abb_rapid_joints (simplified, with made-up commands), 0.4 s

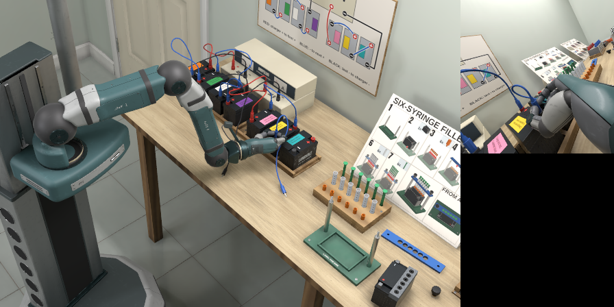R joints -57 72 93 -72 74, 407 602 885, -6 98 -21, 98 10 19, 0, tips 20 35 106, 18 57 108, 6 44 66. Torso joints 676. Base. Camera 1152 -749 2226, -42 60 -68, 81 58 2
MoveAbsJ [-57.0,72.1,93.2,-72.0,73.9], v10, fine, tool0;
g_MoveTo 0.2;
Set_thumb [20.3,35.3,105.9];
Set_index [18.4,57.4,107.5];
Set_middle [6.3,43.6,66.5];
Set_torso [676.3];
Set_base [0.0,0.0,0.0];

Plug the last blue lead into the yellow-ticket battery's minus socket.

MoveAbsJ [-56.4,71.3,95.5,-73.9,73.6], v30, fine, tool0;
g_MoveTo 12.8;
Set_thumb [17.6,27.6,106.7];
Set_index [17.6,66.1,107.5];
Set_middle [6.3,44.0,77.1];
Set_base [-0.1,0.0,0.0];
